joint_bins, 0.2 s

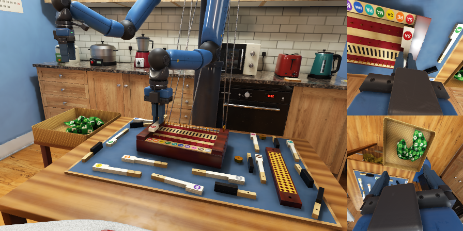R joints -6 35 78 0 -114 36, 622 -160 305, 0 0 -100, -50 -87 0, 94. L joints 10 1 93 0 -94 22, 440 277 109, 0 0 -100, 53 -85 0, 13. Torso joints 845. Base. Camera 886 913 401, -60 -73 -33, -78 63 3

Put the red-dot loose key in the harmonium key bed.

128 128 128 128 128 128 255 128 128 127 128 129 128 18 128 128 128 128
